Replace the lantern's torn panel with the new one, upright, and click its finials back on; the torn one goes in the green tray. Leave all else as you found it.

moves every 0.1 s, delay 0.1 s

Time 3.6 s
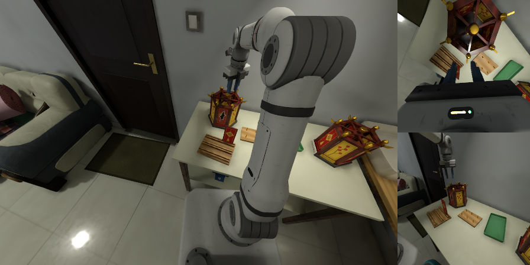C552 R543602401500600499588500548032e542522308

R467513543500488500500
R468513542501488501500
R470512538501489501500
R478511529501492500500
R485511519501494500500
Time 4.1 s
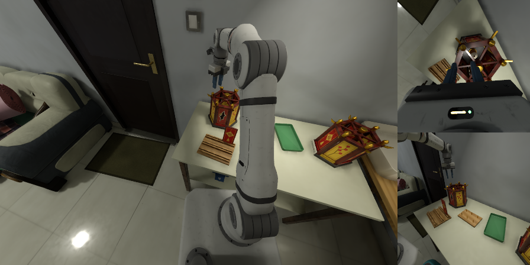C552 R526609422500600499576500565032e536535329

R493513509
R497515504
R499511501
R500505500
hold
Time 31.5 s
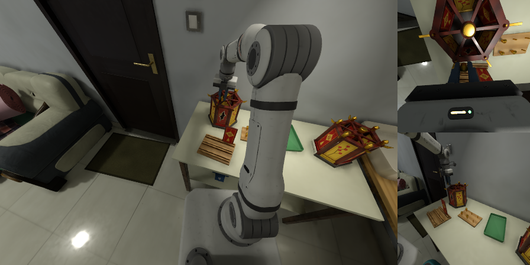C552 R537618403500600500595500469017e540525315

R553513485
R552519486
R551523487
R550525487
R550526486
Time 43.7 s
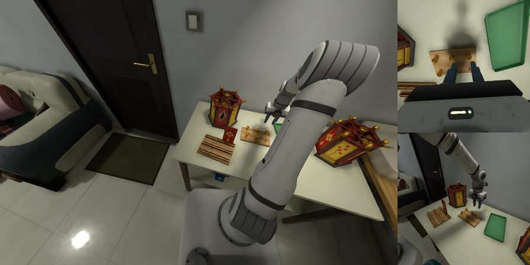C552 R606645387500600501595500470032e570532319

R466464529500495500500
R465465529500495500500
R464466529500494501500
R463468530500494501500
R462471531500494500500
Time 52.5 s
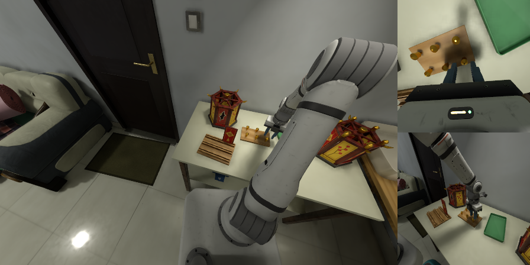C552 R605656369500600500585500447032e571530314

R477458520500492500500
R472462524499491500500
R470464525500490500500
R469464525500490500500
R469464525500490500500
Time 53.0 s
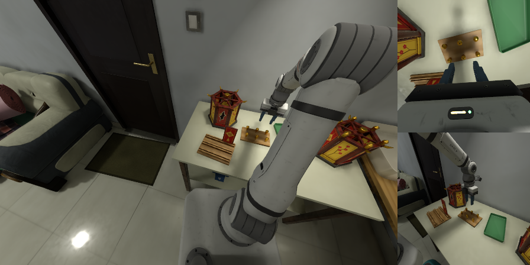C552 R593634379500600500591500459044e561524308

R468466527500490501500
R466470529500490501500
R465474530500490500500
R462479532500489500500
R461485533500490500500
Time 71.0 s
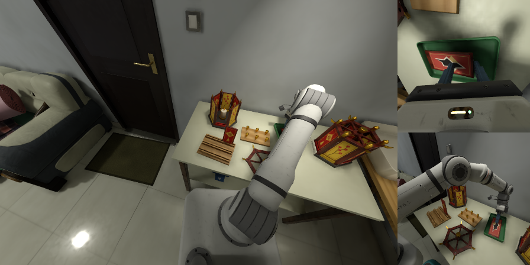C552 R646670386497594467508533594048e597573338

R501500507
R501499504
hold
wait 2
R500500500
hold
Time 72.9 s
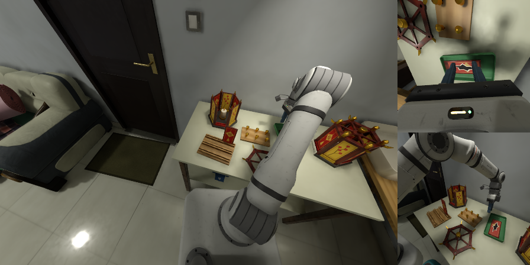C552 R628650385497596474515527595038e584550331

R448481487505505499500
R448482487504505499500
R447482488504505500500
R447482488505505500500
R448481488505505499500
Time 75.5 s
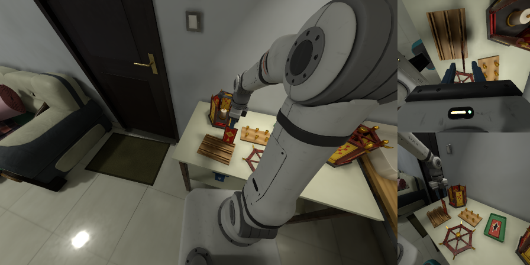C552 R546630365500600500541500591038e542515290

R500519499
R500515500
R500508500
hold
hold
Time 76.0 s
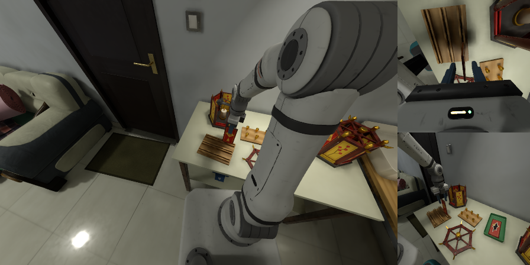C552 R546638364500600500541500591038e543516295

R500499500500499500462
hold
hold
hold
R500500500
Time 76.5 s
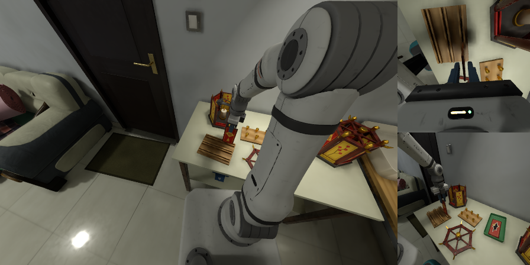C552 R546638364500600500541500591014e543516295

hold
hold
hold
R500499500
R500491500
R500482500
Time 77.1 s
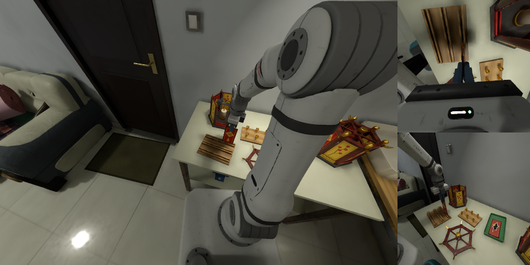C552 R546638364500600500541500591004e543516295

R499477502
R498480505
R495488514500499500500
R492496524500497500500
R487501536500494500500
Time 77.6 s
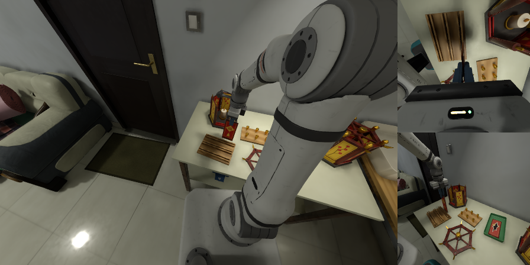C552 R544629368500600500540500592004e542515292

R484503545500493500500
R484504548500493501500
R486504545500494501500
R493502536
R500501526501499500500
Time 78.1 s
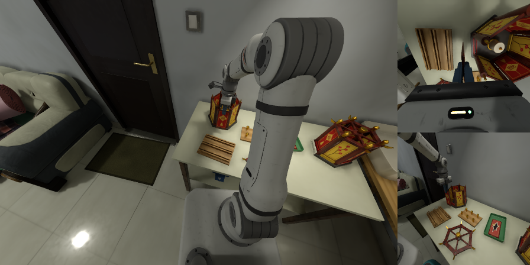C552 R537631390500600499529501596004e540522309

R502500514
hold
R500499500
hold
R501500501
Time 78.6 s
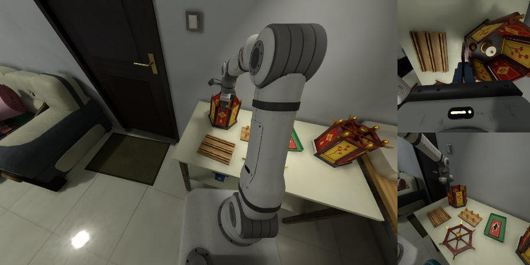C552 R537631396500600500529500596004e540525315

R502500505
R504500510
R505500513
R505501512
R503503507
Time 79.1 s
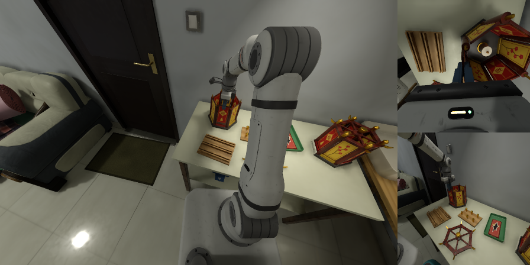C552 R539631400500600500529500596004e540527317

R501505503
R499506500
R499507500
hold
hold
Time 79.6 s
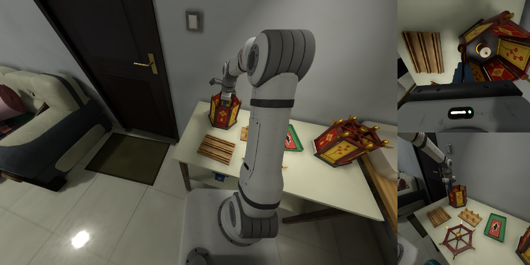C552 R539634401500600500529500596004e540528320

hold
R500506500
R500511500500500500526
R500510500
hold
R500500499
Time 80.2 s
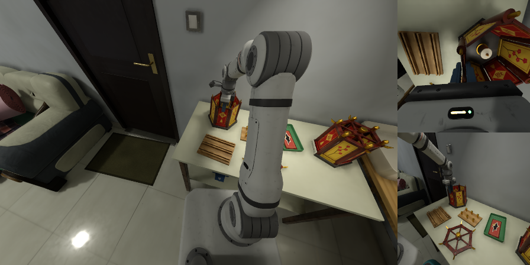C552 R539637401500600500529500596015e540529321

hold
hold
R500498500
R500488500
R501477499
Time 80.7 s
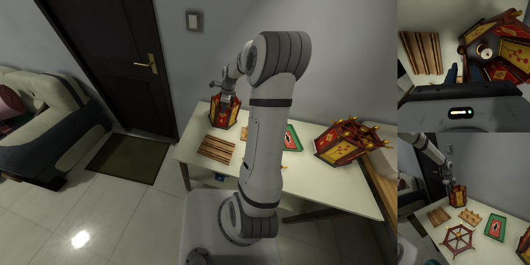C552 R539637401500600500529500596030e540529321

R502467497
R504464494500500500514
R508470490500502500500
R513480484500505500500
R519490476500509500500
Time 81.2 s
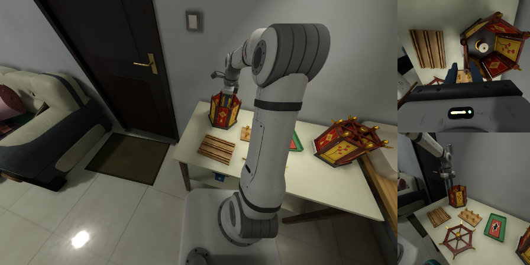C552 R541622399500600500530500596033e541524314

R525495469500513500500
R530498462500515500500
R533500458500515500500
R534504457499515500500
R534508458499515500500
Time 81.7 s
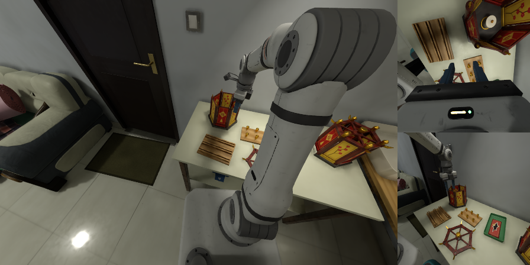C552 R554619382499600501550500587044e545518299

R533514460499515499500
R532518460500516499500
R530523462500516500500
R529528464500517500500
R528532466499516499500
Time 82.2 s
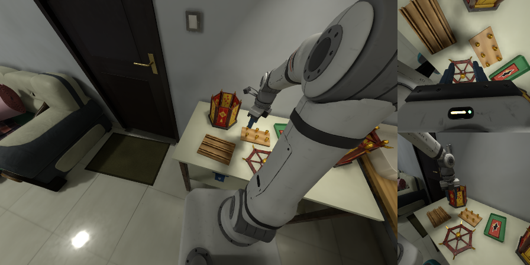C552 R573629360499600501574500567044e550515288

R526534467499515499500
R526535467500515500500
R526536468500516500500
R526535468500515500500
R524534470500514499500
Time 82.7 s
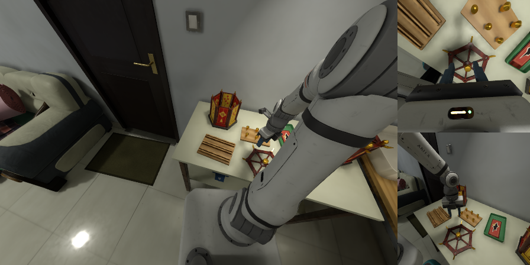C552 R585645344499600500589500546044e556516290

R519528476500511499500
R513523484499508500500
R507520491499504500500
R503520496
R501513499
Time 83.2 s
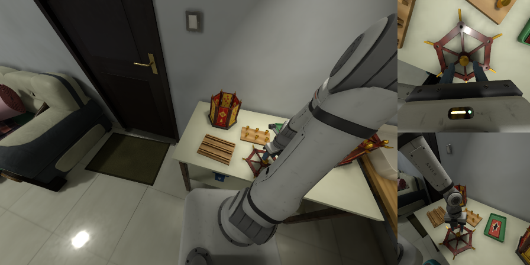C552 R594659333499600500596501529044e566520296

hold
hold
hold
R499507500
R499514499
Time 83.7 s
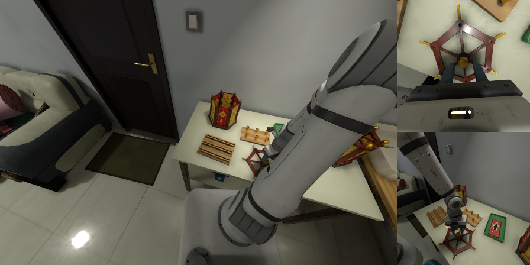C552 R594663333500600500596500530044e568521299

R499517499
R500514500
R500508500
hold
R500500500
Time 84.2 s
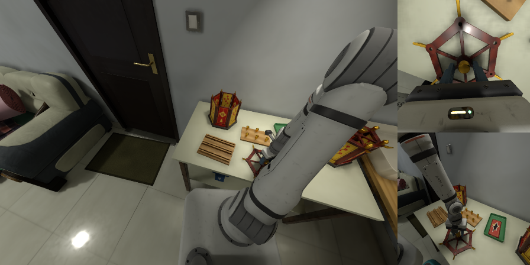C552 R594669333500600500596500530044e571525304

R500500500500500500460
R500500500500500500460
R500500500500500500460
R500500500500500500465
hold
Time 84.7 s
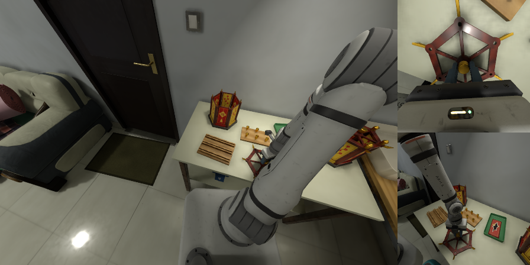C552 R594669333500600500596500530027e572525304

hold
R500498500
R500489500
R499478500
R498465503
R495456508
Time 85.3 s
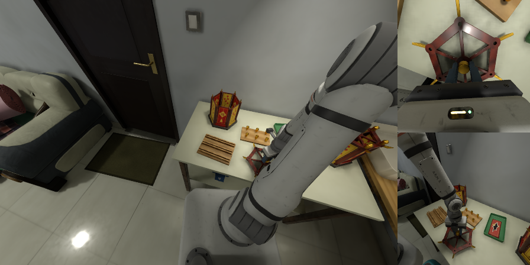C552 R594663333500600500596500530027e569522301

R490454519500501500500
R484457527
R481462534500501500500
R479464537
R479464537501501500500
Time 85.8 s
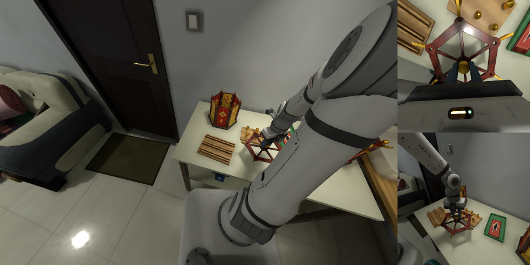C552 R587642345500600500596500528027e556516289

R479464538
R479465538500501501500
R478467539500501501500
R478470540
R477472541501501500500
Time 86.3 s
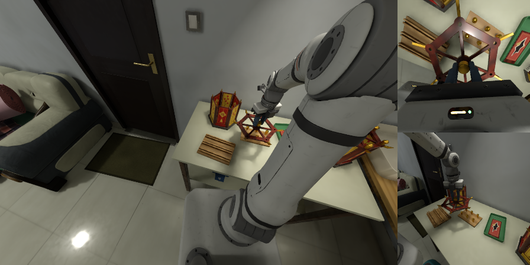C552 R575624365500600500596500527027e550515290

R476476544
R474481545500501500500
R473486546
R473490547500501501500
R474494548
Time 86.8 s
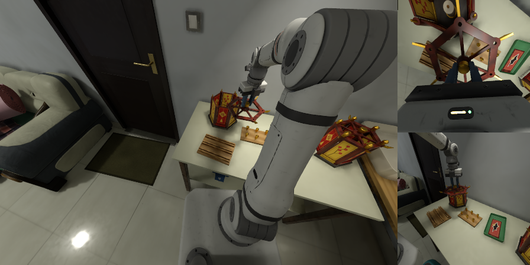C552 R562613388500600499597500525027e548519301

R474498548501501500500
R473499548501501500500
R473499546
R478501539
R484504530501501500500
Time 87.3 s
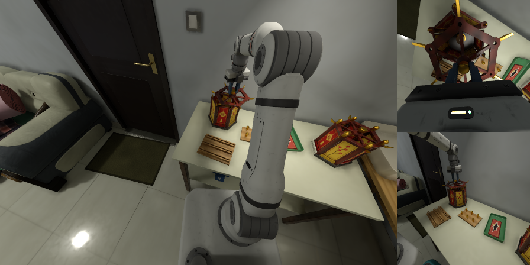C552 R548613413500600500597500524027e544529321

R490508517
R495512508
R499509502
hold
hold
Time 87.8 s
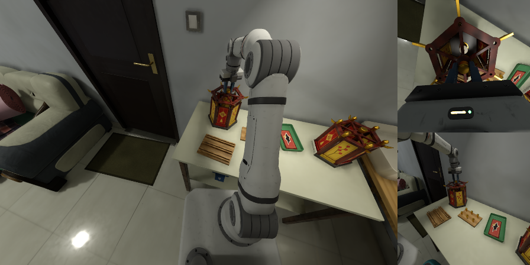C552 R545617419500600500597500523027e543535329

R500499500
R500500500
R500505500
R500510500
R500513501
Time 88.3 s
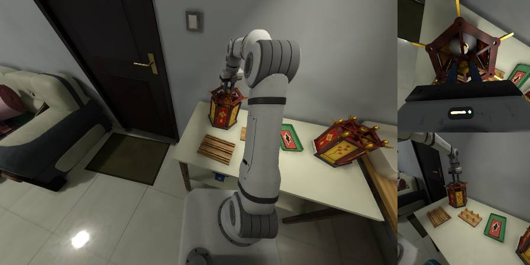C552 R545618420500600501597500523027e543535329

R500513500
R500513499
R500511500
R500507500
hold
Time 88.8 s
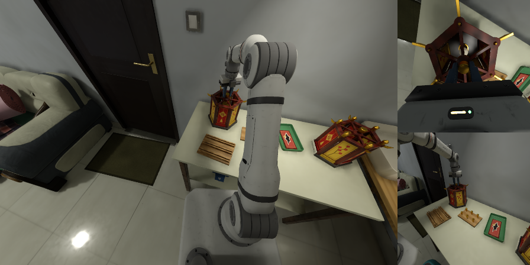C552 R545625420500600500597500523027e543536331

hold
hold
R500500500500499500517
hold
hold
hold
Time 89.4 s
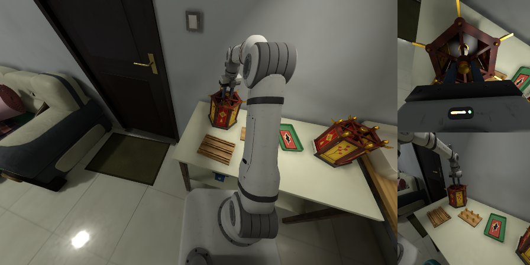C552 R545625420500600500597500524037e543537331

R500500500
hold
R500494500
R500483500
R501476498500500500488
R504477496
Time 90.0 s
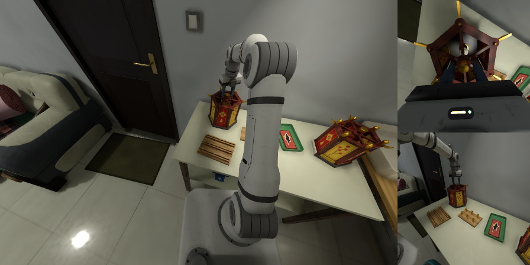C552 R545622420500600500597500524044e543536330

R512485491
R522492484
R532499476500499500500
R538504471
R540513470499499500500
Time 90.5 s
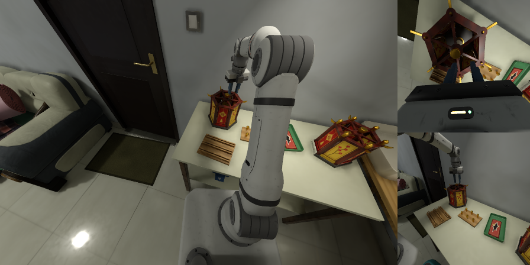C552 R553616414500600501597500524032e546531324

R538523471499498500500
R534532474
R530539477500499499500
R528542480500499499500
R526544481500498500500
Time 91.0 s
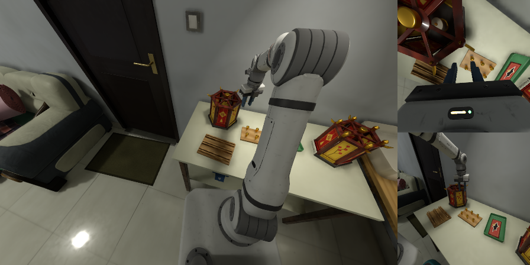C552 R572629400500600500596500527032e553528318

R523546483
R517548487
R510544492
R504535497
R502521499
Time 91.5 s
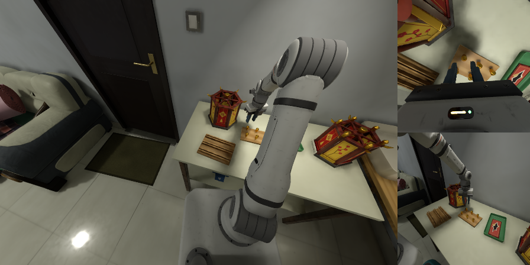C552 R582652392499600500596501528032e560533324

R500509500
R500501500
hold
hold
R500510499
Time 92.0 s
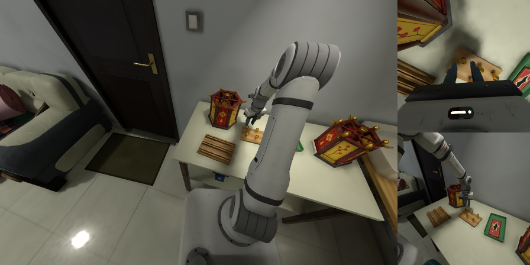C552 R582658392500600500596500528032e561535326

R499520499
R499523500
R499518500
R500510500
hold
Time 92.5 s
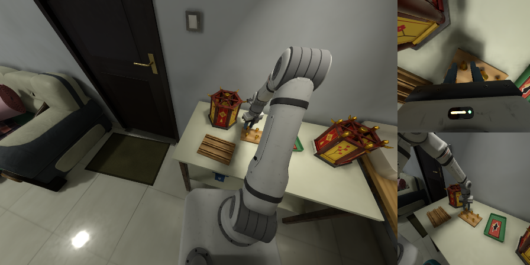C552 R582667391500600500596500528032e562539330

hold
R500500499500499500468
hold
R500500500500500500500
hold
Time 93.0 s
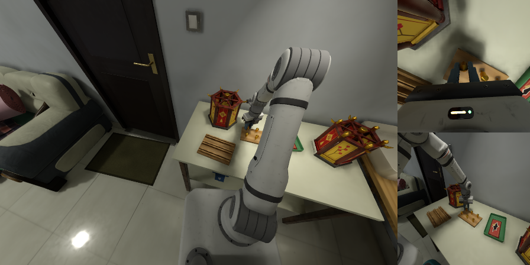C552 R582667391500600500596500529018e563540331

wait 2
R500498500
R500490500
R499480500
R498468503500503500500
R496459507500506500500
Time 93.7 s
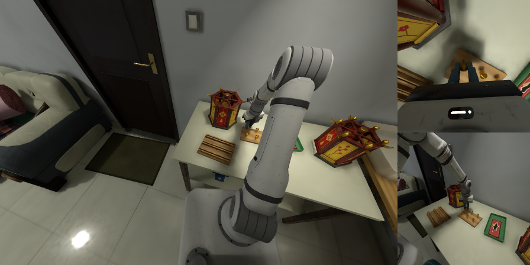C552 R582663391500600500596500529017e562538329

R495452511500508500500
R493449513500509500500
R493447514500510500500
R493448514500511500500
R492449516500511500500
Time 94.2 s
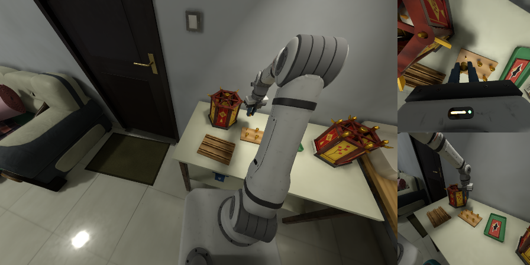C552 R579639397500600500599500515017e557530321

R491451519500512500500
R488457526500512500500
R484466533500512500500
R480478541500512500500
R478488546500511501500
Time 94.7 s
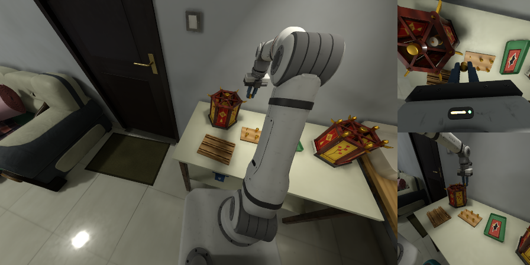C552 R573615409500600500600500493017e554530322

R477495548500510501500
R478499545500510500500
R483502535501508500500
R489505523501505500500
R495509512501503500500
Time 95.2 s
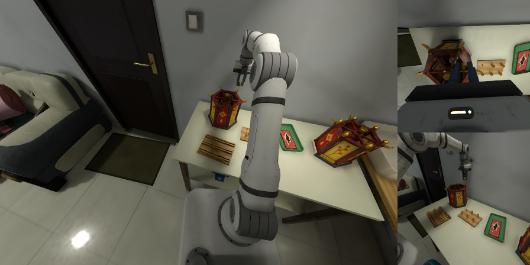C552 R563613431500600499597500475017e551546339

R497514506
R499510502
R500504500
hold
hold
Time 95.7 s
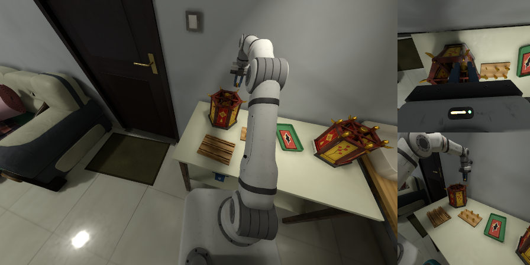C552 R561617435500600500596500473017e550549343

R499509499
R499518498
R499520499
R499516499
R499513500
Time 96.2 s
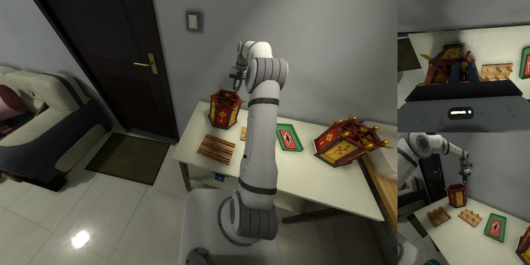C552 R561624435500600500596500473017e550550343

R500511500
R500507500
hold
hold
R500504500
R500507500
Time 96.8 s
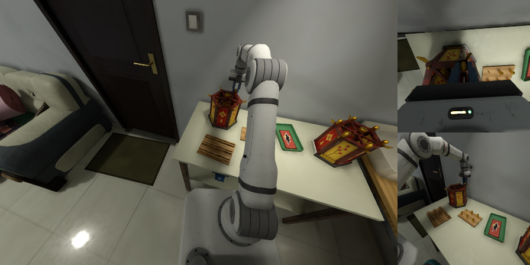C552 R560627435500600500596500473017e550550343

R500511500
R500514500
hold
hold
R499507499
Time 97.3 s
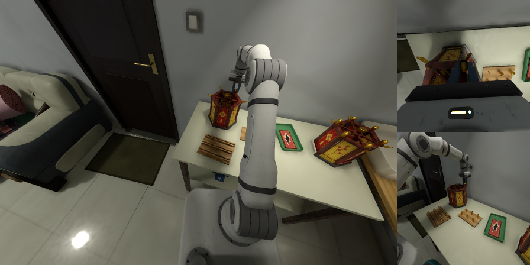C551 R561628435500600501596500473018e550551344

R499502499
R499499499
R499497499
R499496499
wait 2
R499496499500500500515
